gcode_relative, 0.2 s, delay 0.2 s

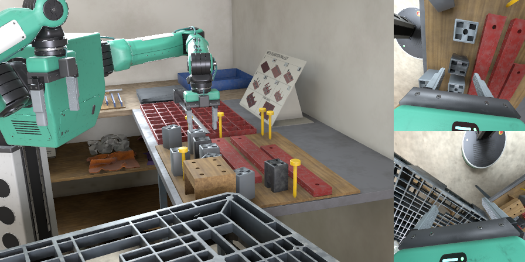R 327 -386 337, 0 0 -100, 0 100 0, 110. L 457 218 131, -1 0 -100, 88 48 -1, 70. Base. Camera 888 -1210 576, -29 91 -29, 96 29 -4

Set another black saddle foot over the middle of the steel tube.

T2 G91 G1 X0.0 Y-0.2 Z-1.0
